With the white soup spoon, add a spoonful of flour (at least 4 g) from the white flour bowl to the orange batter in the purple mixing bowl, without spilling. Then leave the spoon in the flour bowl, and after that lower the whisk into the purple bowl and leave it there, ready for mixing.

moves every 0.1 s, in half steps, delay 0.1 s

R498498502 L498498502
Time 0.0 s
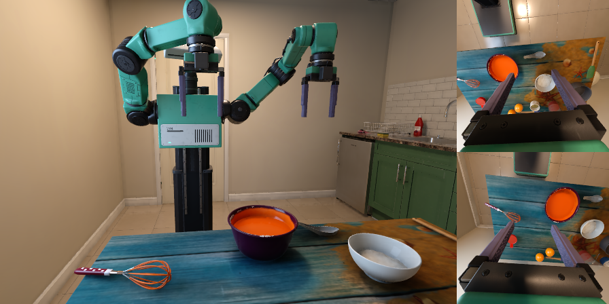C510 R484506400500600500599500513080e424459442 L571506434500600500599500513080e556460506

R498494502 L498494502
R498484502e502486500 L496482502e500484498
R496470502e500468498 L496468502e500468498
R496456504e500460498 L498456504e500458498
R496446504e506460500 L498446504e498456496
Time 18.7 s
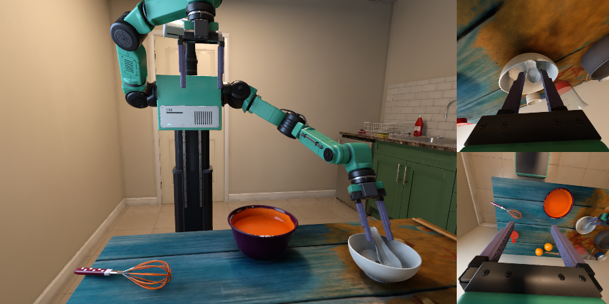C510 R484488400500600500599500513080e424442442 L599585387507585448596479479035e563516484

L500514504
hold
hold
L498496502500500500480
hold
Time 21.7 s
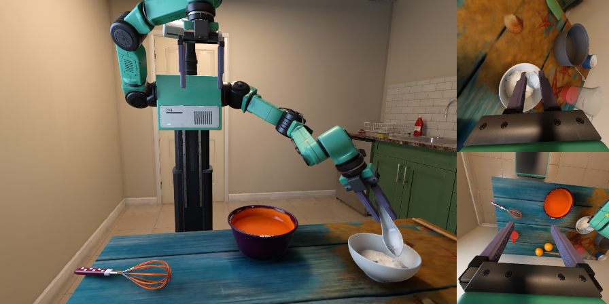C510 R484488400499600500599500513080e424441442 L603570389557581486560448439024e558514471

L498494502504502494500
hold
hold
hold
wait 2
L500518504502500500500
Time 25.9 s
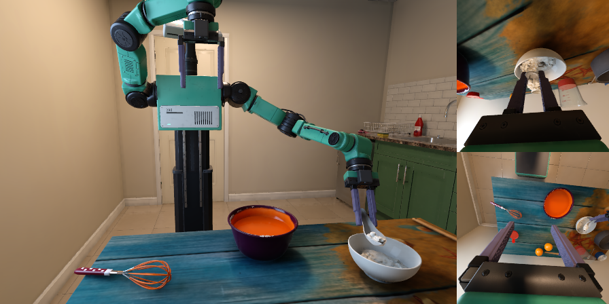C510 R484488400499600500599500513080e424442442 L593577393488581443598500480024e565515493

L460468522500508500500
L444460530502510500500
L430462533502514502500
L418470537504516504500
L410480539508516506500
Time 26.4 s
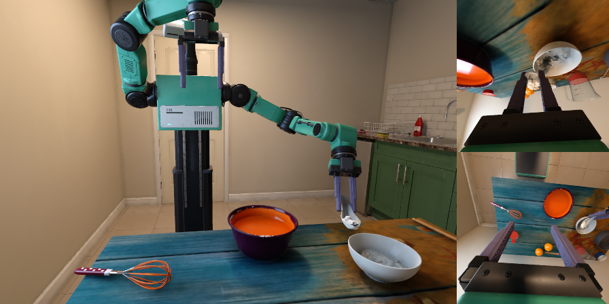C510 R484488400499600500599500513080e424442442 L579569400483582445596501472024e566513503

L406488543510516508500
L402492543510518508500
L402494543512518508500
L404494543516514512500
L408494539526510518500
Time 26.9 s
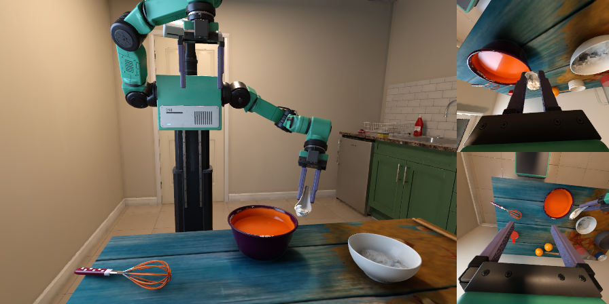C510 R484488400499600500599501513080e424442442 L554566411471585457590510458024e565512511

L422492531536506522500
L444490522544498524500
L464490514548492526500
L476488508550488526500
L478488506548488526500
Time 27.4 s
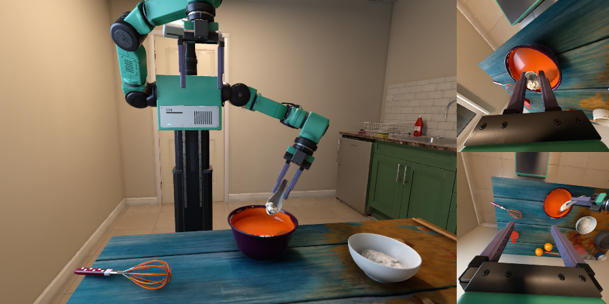C510 R484488400499600500599501513080e424442442 L538565417452587488585543469024e569507501

L478488504546486524500
L480490502544484524500
L482490502542480526500
L484492502542476526500
L488494500540474526500
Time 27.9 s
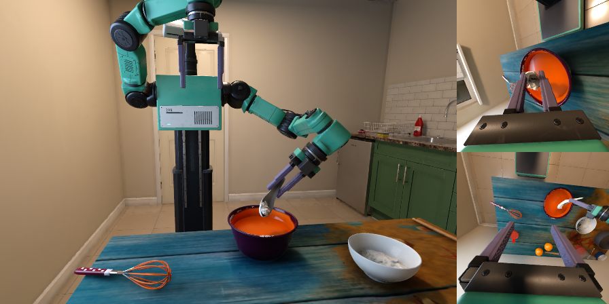C510 R484488400500600500599500513080e424442442 L534562417431571513572569507024e563515484

L492494498536472526500
L492494498536470526500
L492494500534468526500
L494494498532466526500
L496496498532466528500
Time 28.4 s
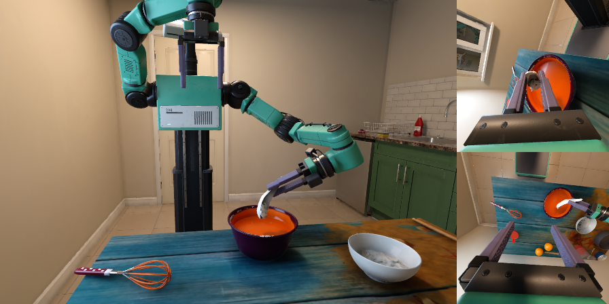C510 R484488400500600500599500513080e424442442 L532561416412546512546574549024e559518478

L496498500530466528500
L496498500528464530500
L496496502524462530500
L496496502522460530500
L498496502522460530500
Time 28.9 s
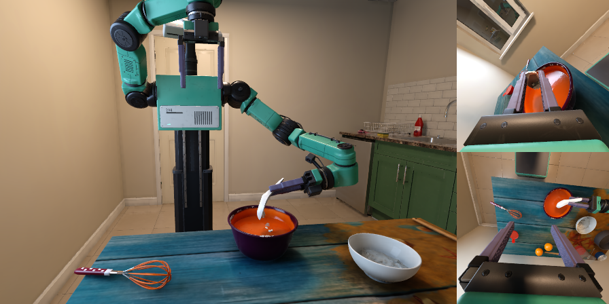C510 R484488400500600500599500513080e424442442 L531561416403519488504564576024e559522484

L498496502520462530500
L496498502518466526500
L496498502516472522500
L498498502512480516500
L498498502506488508500
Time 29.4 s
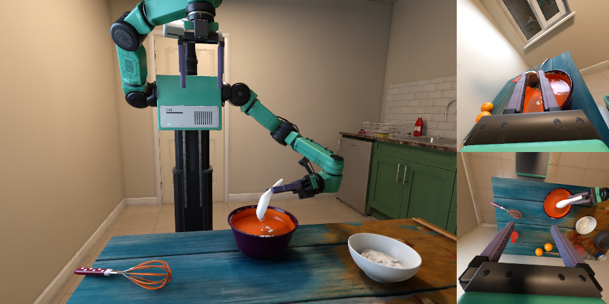C510 R484488400500600500599500513080e424442442 L531561416408501460465546581024e559524498

L498498502502496504500
hold
hold
hold
hold
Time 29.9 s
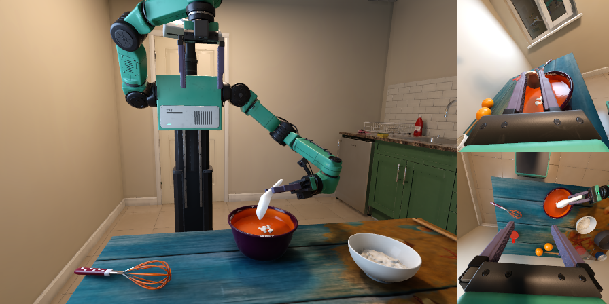C510 R484488400499600500599500513080e424442442 L531561416410499457461544581024e559525501

hold
hold
hold
hold
R496498502500500500467 L506494500492502492500
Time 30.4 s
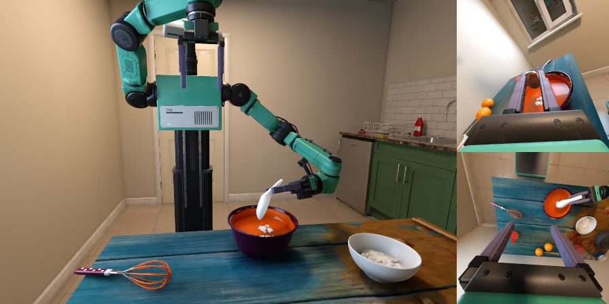C510 R484488400499600500599500513080e424442442 L531561416410499457461544581024e559525501

R494502502 L516488496484506482500
R484514498498494498500 L528482494476510472500
R468530490494486496500 L536480490470514466500
R446550484492478492500 L542482486468514460500
R432566479490472490500e408508491 L548486482470514456500
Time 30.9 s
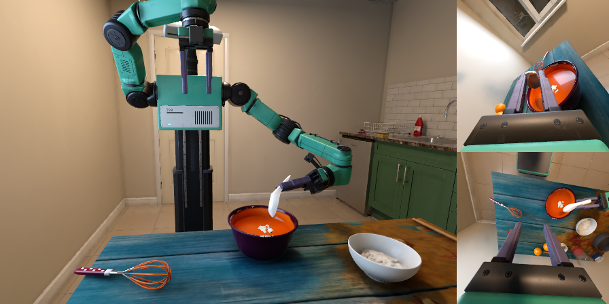C510 R480493398501600497598499520047e418441441 L539558414408512464480566572024e561522497

R426572479490468490500e406516495 L552490478474512454500
R426574479488468490500e410524495 L558496474478510450500
R428576479488468490500e412532499 L564502473480508448500
R428576481490468490500e418540501 L566504471482506448500
R428576481490468490500e422546505 L566508469484504448500
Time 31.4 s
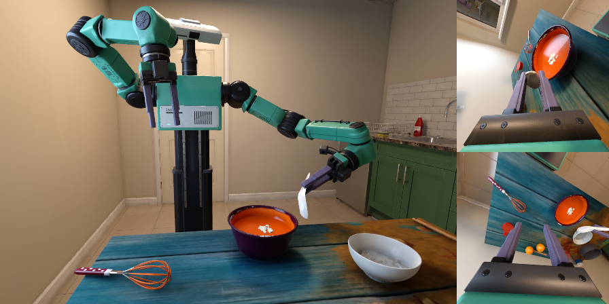C510 R460514392514599490587493549047e393447440 L555557407417545467521580556024e564515488

R428578479488468490500e428550509 L566510469484504446500
R428578479488468492500 L568514469486502444500
R430578481488470492500 L568516467486502444500
R432578481488470490500e442568516 L566520467486502446500
R434580481490470490500e448572518 L562524468488502446500
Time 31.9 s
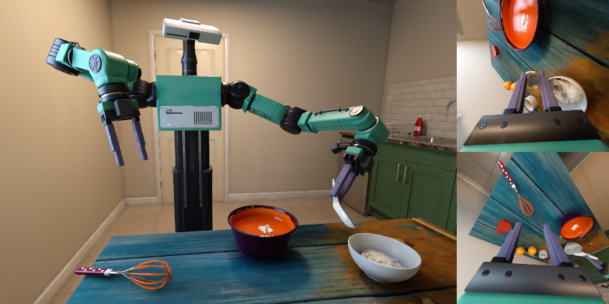C510 R442536386527595486568492573047e373461443 L574561397446575462561566544024e565511483

R434584481490470492500e460572516 L558532470490500444500
R436586484488470492500e472560514 L550538472494498444500
R442586486488472492500e482544512 L538548478496496444500
R444588486488472492500e492536504 L526556482500494446500
R448590488490472492500e502532494 L514562486502492450500
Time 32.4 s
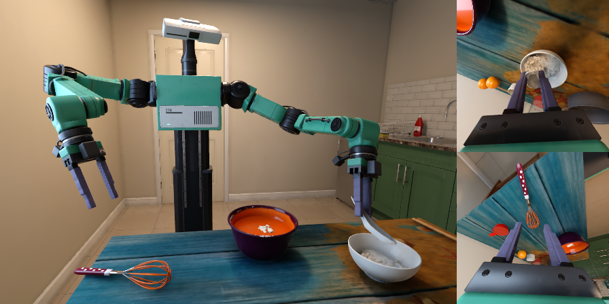C510 R425560381539591487544494590047e362478448 L589571390490590458586529542024e565511484

R454590488490474492500 L504562488502490454500
R466586490490478494500 L498556492500492468500
R478578496492482496500 L496550496500496482500
R490560500494488496500 L496544502500498492500
R496540502496492498500 L498534502
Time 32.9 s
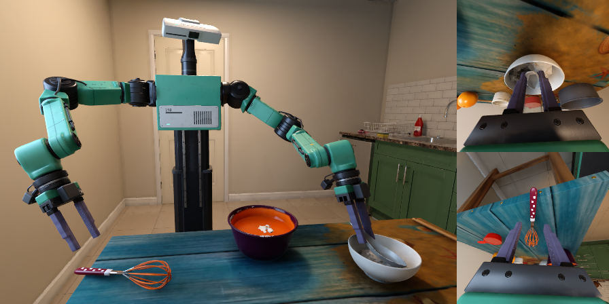C510 R416583379548587489524499597047e365488444 L590586387520590460588501547024e561518483

R498518502 L498518504500500500500
L498504504
hold
hold
hold
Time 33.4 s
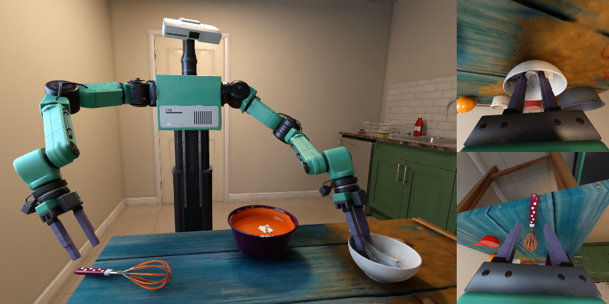C510 R415587378548587489522500598047e367491443 L590590387521589460588500547024e559520482

hold
hold
R500496504 L500500502
hold
L500498502
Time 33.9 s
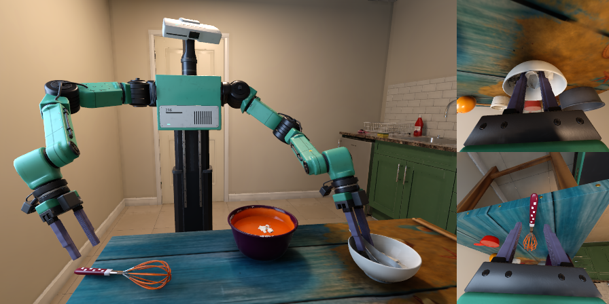C510 R415587379548587489522500598047e366491443 L590590387521589461588500547024e559520482

hold
hold
hold
hold
hold
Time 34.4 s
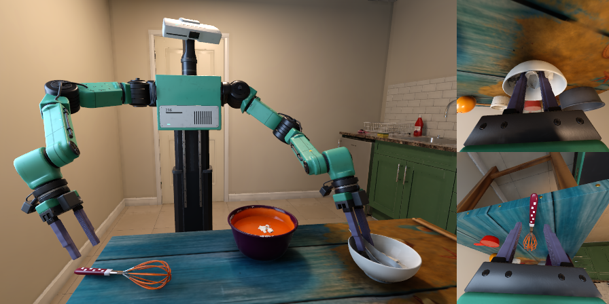C510 R415587379548587489522500598047e366491443 L590590387521589461588500547024e559520482

hold
hold
hold
L500498502500500500512
hold
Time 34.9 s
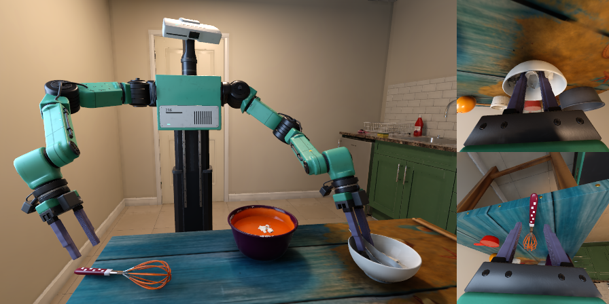C510 R415587379548587489522500598047e366491443 L591590387521589461588500547024e559520482

hold
hold
L498490502
L496472508
L496448514500500500515
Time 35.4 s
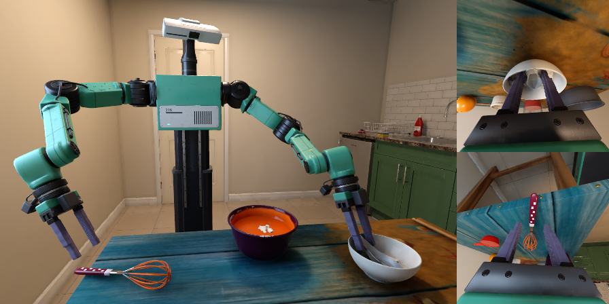C510 R415587379548587489522500598047e366491443 L590588387521590461588500547036e559520482

L500422516
L506410516500500500519
L516414510
L522428506500500500510
L518448504
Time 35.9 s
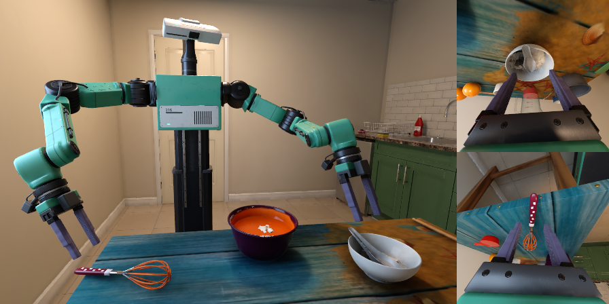C510 R415587379548587489522500598047e366491443 L593568391521589460588500547079e565512488

L512468504
L506482502
hold
hold
hold
